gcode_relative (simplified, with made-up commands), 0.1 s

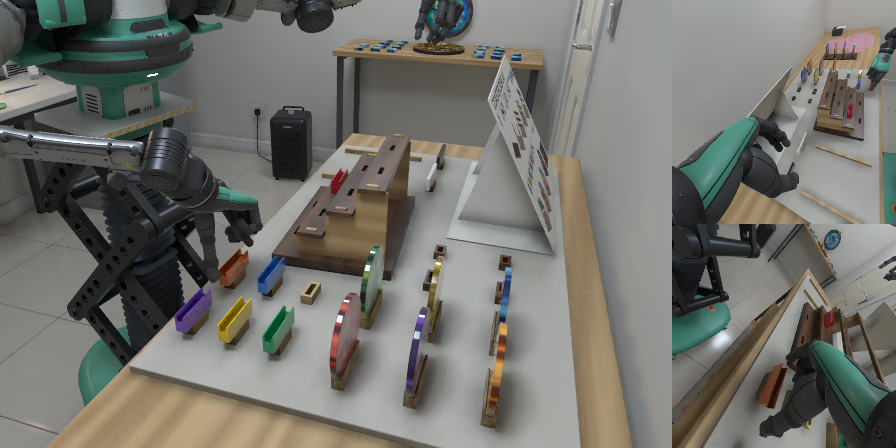R 439 -227 61, 20 3 -98, -17 99 -1, 70, tips 15 -12 122, 15 102 125, 6 44 74, -10 40 66, -21 39 59. L 501 429 315, -22 -31 -92, -82 57 0, 40, tips 15 -19 125, 23 -74 125, 6 -74 125, -10 -40 66, -22 -39 59. Base. Camera 929 -804 501, -42 78 -46, 88 47 1

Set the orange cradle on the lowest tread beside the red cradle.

T1 G91 G1 X-0.3 Y0.0 Z-3.2 A0.0 B0.0 C0.0 S69.9
T2 G91 G1 X0.0 Y0.0 Z0.0 A0.0 B0.0 C0.0 S40.2
